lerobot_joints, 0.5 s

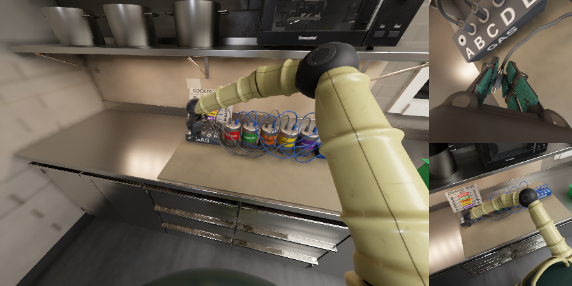R joints 121 0 52 83 111 46 130, 839 218 126, 36 16 -92, -76 -52 -39, 18. Torso joints 660. Base. Camera 137 11 603, 80 10 -60, 13 -99 0
{"j1.pos": 121.2, "j2.pos": 0.0, "j3.pos": 52.2, "j4.pos": 83.2, "j5.pos": 110.6, "j6.pos": 45.8, "j7.pos": 130.3, "grip.pos": 16, "t1.pos": 659.9, "forward.pos": 0.0, "left.pos": 0.0, "turn_left.pos": 0.0}

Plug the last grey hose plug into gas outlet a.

{"j1.pos": 123.5, "j2.pos": 0.4, "j3.pos": 50.4, "j4.pos": 88.0, "j5.pos": 100.0, "j6.pos": 36.4, "j7.pos": 122.0, "grip.pos": 0, "t1.pos": 660.0, "forward.pos": 0.1, "left.pos": 0.0, "turn_left.pos": 0.0}
